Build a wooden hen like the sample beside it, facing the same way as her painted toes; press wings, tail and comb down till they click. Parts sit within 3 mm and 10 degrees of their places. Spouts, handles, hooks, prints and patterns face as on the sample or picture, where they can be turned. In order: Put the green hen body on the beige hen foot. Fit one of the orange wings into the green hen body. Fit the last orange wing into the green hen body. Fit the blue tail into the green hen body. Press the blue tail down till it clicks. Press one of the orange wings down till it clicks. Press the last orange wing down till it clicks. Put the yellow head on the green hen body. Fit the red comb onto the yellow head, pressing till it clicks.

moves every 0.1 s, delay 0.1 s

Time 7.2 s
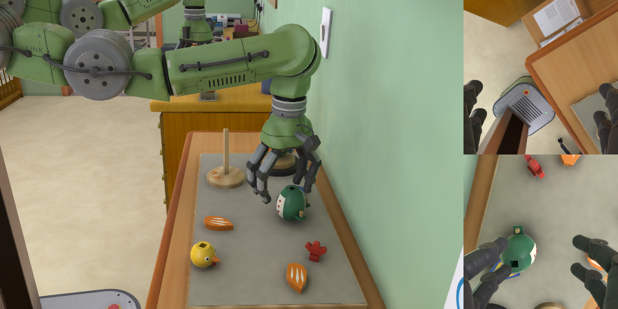C526 R523599418500600500410500457072t518456647i518544647m482544647r482456647e447539408 L473576540500600500585500447126t518574647i518426647m482426647r482574647e405534509

R501500503
R505500508
R510499515
R513499520500499500500
R511500518
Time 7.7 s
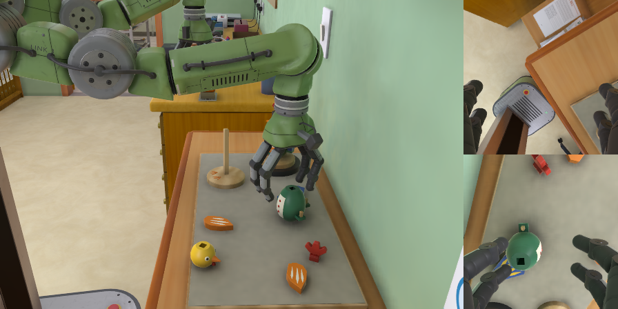C526 R526599421500600500410500457072t518456647i518544647m482544647r482456647e449538410 L473576540500600500585500447126t518574647i518426647m482426647r482574647e405534509

R508500512
hold
R500499501
hold
hold
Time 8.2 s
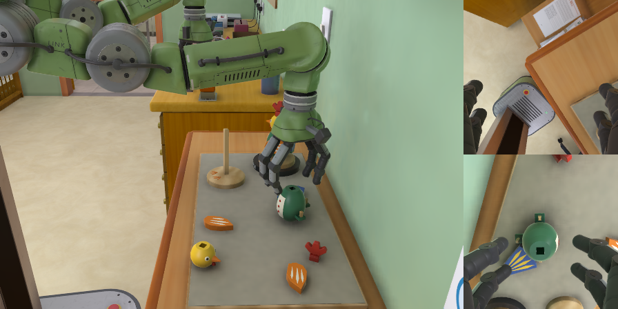C526 R529600426500600500410500456072t518456647i518544647m482544647r482456647e453537412 L473576540500600500585500447126t518574647i518426647m482426647r482574647e405534509

R499505500t500503500i500498500m500498500r500502500
R500512500t500505500i500496500m500496500r500504500
R500522500500501500500
R499529500t500505500i500495500m500495500r500505500
R499526500t500505500i500495500m500495500r500505500
